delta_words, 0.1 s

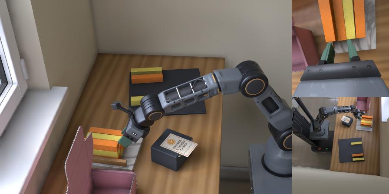R -138 1179 1277, -55 83 13, 22 0 98, 38. Camera 1292, -3 61 79, 100 6 0

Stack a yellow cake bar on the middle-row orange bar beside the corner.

R right 24 away 43 ccw 2 tipright 1
